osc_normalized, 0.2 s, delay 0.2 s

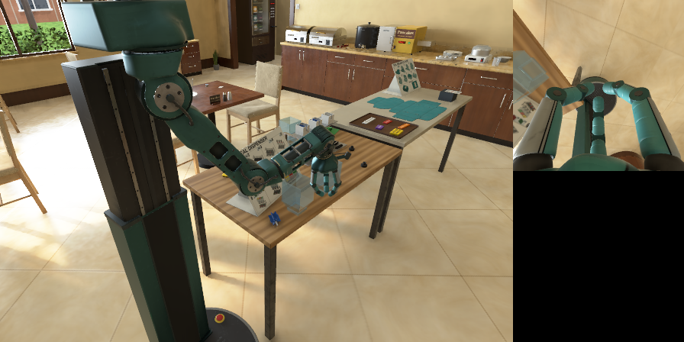R 262 483 986, 17 0 -99, 41 -91 7, 17, tips 0 -17 153, 15 8 152, -15 9 153. Base. Camera 647 -378 1613, -55 66 -51, 78 63 -2

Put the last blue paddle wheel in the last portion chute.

[-0.002, 0.003, 0.001, 0.000, 0.000, 0.000, 0.77, 0.000, 0.000, 0.000, 0.000, 0.000, 0.000, 0.000, 0.000, 0.000, 0.255, 0.012, 0.161]
